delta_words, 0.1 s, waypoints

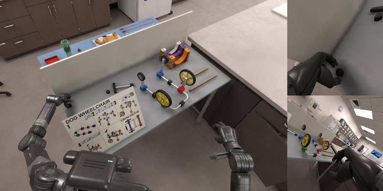R 399 855 400, 1 88 47, 1 -47 88, 33, tips 15 23 124, 24 71 126, 6 71 125, -10 41 66, -21 39 60. L -518 1144 751, 0 100 1, 8 1 -100, 39, tips 15 -20 125, 24 -73 125, 7 -74 126, -10 -40 66, -21 -39 59. Base. Camera 1179, 3 81 59, 100 -3 0

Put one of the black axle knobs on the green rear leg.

R right 1 open 1t500500501i500500500m500500501r500500499l500500500 L right 1 down 12 near 1 cw 1 close 1t500500500i500500500m500500500r500499500l500500500 B500500500
